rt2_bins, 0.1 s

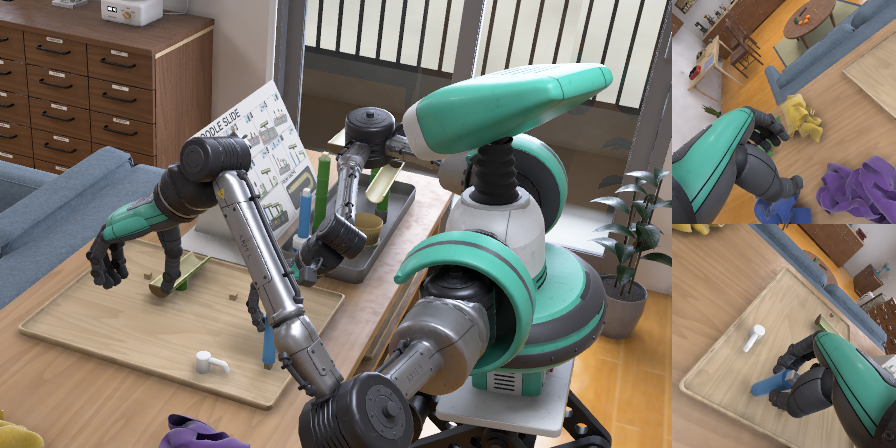R 388 46 97, 1 0 -100, 100 1 1, 18, tips 15 27 125, 24 61 126, 7 60 126, -10 40 66, -21 39 59. L 433 388 370, 0 -1 -100, -100 -1 0, 50, tips 15 -14 124, 21 -79 126, 4 -80 125, -12 -80 122, -27 -82 109. Base. Camera -63 1220 975, 25 -84 -47, -94 -33 9

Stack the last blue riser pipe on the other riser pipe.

0 131 116 139 128 128 128 253 128 130 128 127 127 128 128 127 128 128 128 128 128 128 128 128 128 128 128 128 128 121 128 128 128 128 128 128 128 128 128 128 128 128 128 128 128 128 128 128
